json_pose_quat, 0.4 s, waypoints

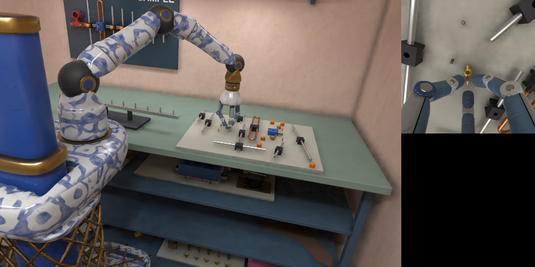R 471 -394 40, 0 1 -100, -19 -98 -1, 16, tips 0 -15 147, 14 8 147, -15 9 147. Base. Camera -657 -536 500, 89 20 -41, 25 -97 6
{"arm": {"position": [0.471, -0.394, 0.040], "rotation": [0.004, -0.996, 0.094, 0.002], "gripper": 0.016, "thumb": [0.000, -0.015, 0.147], "index": [0.014, 0.008, 0.147], "middle": [-0.015, 0.009, 0.147]}, "base": [0.000, 0.000, 0.000]}

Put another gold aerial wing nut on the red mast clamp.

{"arm": {"position": [0.471, -0.393, 0.034], "gripper": 0.001, "thumb": [0.000, -0.005, 0.147], "index": [0.006, 0.003, 0.147], "middle": [-0.009, 0.005, 0.147]}}
